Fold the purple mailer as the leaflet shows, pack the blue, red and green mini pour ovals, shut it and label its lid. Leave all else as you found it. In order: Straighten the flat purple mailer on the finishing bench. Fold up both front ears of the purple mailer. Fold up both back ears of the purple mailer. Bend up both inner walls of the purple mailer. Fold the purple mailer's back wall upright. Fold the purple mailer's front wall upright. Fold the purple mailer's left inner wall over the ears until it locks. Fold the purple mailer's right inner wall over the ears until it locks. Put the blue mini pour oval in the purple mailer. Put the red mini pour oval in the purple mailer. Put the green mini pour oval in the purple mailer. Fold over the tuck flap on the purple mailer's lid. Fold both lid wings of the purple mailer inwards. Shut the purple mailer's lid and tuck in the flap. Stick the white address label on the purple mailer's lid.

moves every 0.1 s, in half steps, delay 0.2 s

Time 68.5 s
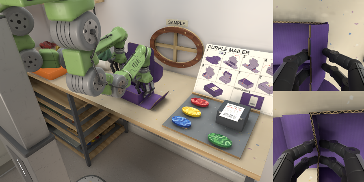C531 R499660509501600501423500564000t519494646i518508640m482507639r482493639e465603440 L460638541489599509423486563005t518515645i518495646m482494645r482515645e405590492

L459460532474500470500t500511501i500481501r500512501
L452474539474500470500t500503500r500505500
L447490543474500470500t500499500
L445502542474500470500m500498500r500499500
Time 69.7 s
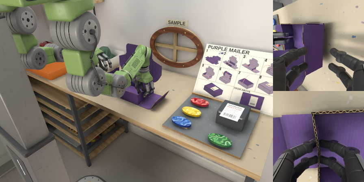C531 R499660510501600501423500564000t519494646i518508640m482507639r482493639e465603440 L438640560551574457442567547045t518531646i518470646m482470646r482530646e385589512

L516562486476500470500
L528554478478500472500
L536528473487498482500
L542500474
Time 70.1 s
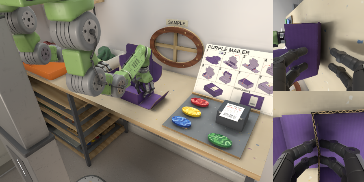C531 R499660510501600501423500564000t519494646i518508640m482507639r482493639e465603440 L440653558566552446460585533045t518531646i518470646m482470646r482530646e383593520

L545486472502498502500
L547482473507498505500
L544480478514496512500
L539478482521492519500
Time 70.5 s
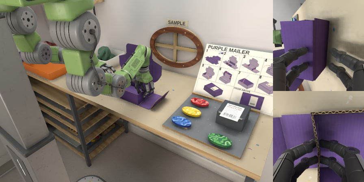C531 R499660510501600501423500564000t519494646i518508640m482507639r482493639e465603440 L448653554568548445463588530046t518531646i518469646m482470646r482530646e385595520

L535480483527488520500
L533486481530486519500
L529490480530486517500
L527494482530488517500
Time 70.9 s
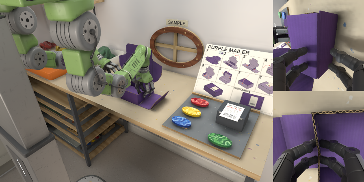C531 R499660510501600501423500564000t519494646i518508640m482507639r482493639e465603440 L456650550564564458450577541046t518531646i518469646m482470646r482530646e387598508

L520500485530488515500
L516506488530488513500
L514508490531488511500
L511510492533488511500
